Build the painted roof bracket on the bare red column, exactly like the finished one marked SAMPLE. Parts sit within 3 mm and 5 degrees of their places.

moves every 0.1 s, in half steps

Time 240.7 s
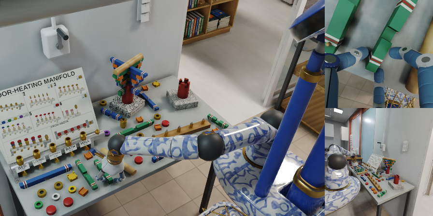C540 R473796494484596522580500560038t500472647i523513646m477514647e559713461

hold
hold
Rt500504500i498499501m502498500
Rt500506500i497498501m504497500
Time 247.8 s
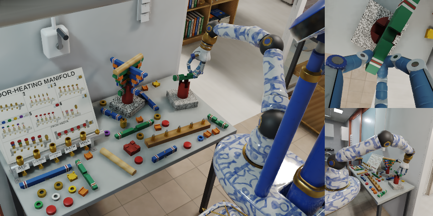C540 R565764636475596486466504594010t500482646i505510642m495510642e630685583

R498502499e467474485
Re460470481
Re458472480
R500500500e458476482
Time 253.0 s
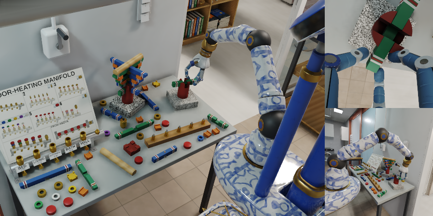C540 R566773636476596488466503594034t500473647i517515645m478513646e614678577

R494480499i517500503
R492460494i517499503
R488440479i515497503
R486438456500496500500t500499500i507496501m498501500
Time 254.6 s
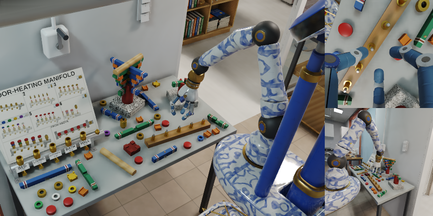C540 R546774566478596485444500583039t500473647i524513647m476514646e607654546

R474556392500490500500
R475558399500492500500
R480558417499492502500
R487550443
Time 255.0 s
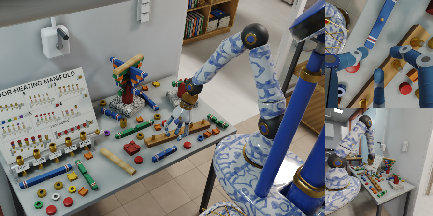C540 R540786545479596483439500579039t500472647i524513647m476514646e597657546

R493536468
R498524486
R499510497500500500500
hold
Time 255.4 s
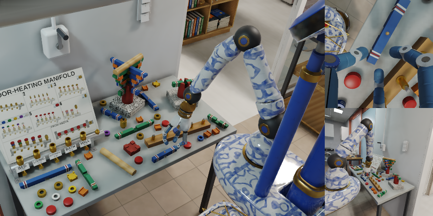C540 R539791541478596483438500578039t500472647i524513647m476514646e593660547

hold
hold
R500502500
hold
R500512500
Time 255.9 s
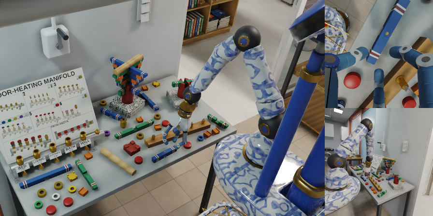C540 R539791541478596483438500578039t500472647i524513647m476514646e593660547

R497524501
R497532501
R497532501
R500528500
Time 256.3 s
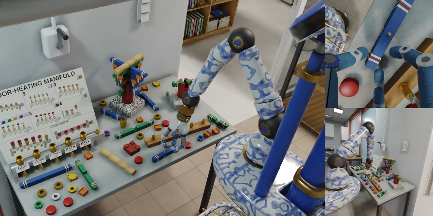C540 R539798541479596483438500578039t500472647i524513647m476514646e589664550

R500522500
R500514500
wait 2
Rt500502500i498499500m500500501
Rt500505500i495498500m503498501
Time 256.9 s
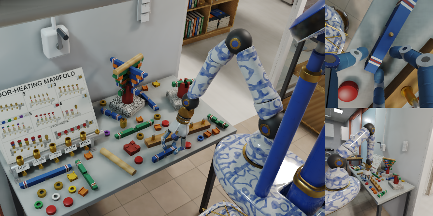C540 R539800541479596483438500578039t500473647i524513647m476514646e587666551

hold
Rt500505500i495498500m504498500
Rt500505500i495497500m504497500
Rt500505500i495497500m504497500
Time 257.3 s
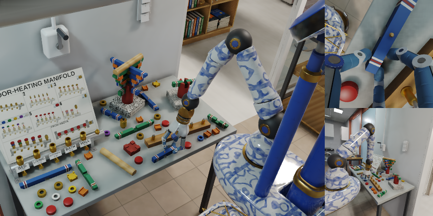C540 R539800541479596483438500578028t500479647i519511647m480512646e587666551

Rt500501500i495497500m504498500
Rt500499500i500500499m504497500
R500502500m505497499
hold
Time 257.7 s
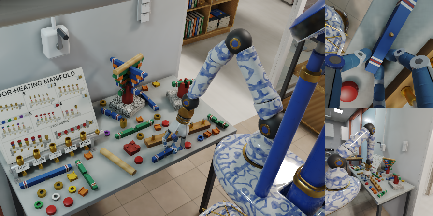C540 R539800541479596483438500578024t500478647i516510647m484510647e587666551

Rm505497500
Rt500506498i496497499m504497498
Rt500519491i480488488m519488487
Rt500531482i467480475m531480473
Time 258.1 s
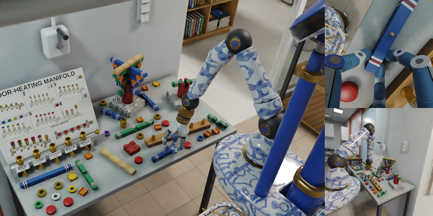C540 R539800541479596483438500578017t500479647i513509645m490509645e587666551

Rt500534478i467479470m533477468
Rt500534477i473480474m524478475
Rt500533479m527479472
R500496500
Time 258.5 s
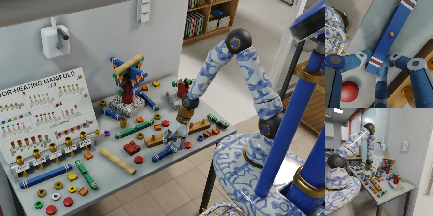C540 R539800541479596483438500578010t500481646i506508642m496509642e587666551

R500492500
R502486501
R502480501
R501474498
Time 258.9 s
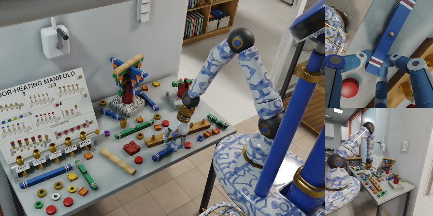C540 R539797541478596483438500578010t500481646i506508642m496509642e589664550

R501470498500498500500
R500472500
R500476500
R500484500
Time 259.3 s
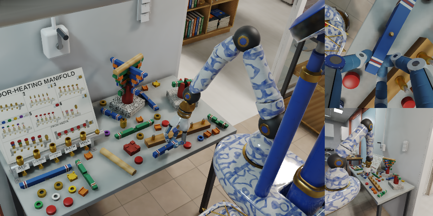C540 R539791541479596483437500578010t500481646i506509642m496509642e593660547

hold
hold
hold
R503484508
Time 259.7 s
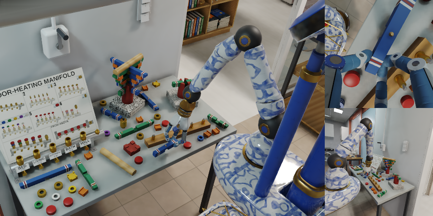C540 R539790541479596483437500578010t500481646i506509642m496509642e593659546

R506466520500504500500
R512450545499520502500
R518444570497536501500
R523446586498554499500
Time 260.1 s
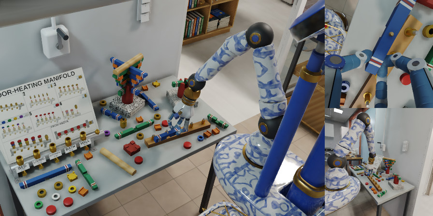C540 R542778552475596486453500588010t500481646i506509642m496509642e602654543

R525454592498566499500
R523460591497570501500
R522466588497572501500
R520472583500572500500
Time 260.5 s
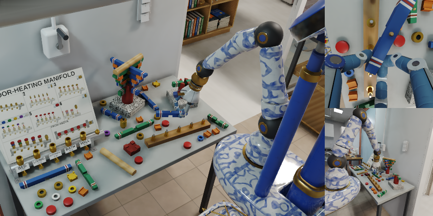C540 R547770572471596499503502600010t500481646i506509642m496509642e608650538

R520474578500572500500
R519476580500572500500
R521478581500572500500
R520482583502572501500
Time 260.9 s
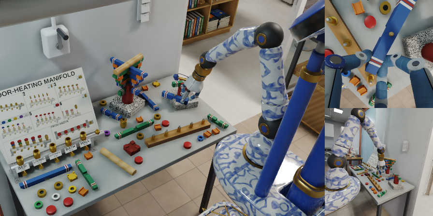C540 R552765589473595513553503585010t500481646i506509642m496509642e607649535

R521482587501572503500
R522486594501570503500
R524490602502568501500
R523498600501560498500
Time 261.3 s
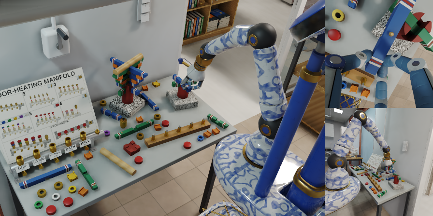C540 R556762607480595524585504553010t500481646i506509642m496509642e602651538

R521508587503546499500
R512518559502526501500
R506522529502510501500
R504516511
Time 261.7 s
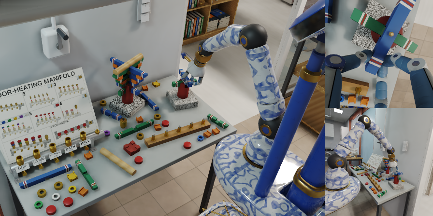C540 R560765621486595528594504533010t500481646i506509642m496509642e597656544

R501506503
hold
hold
R500502500501500498500
R499500502497500496500
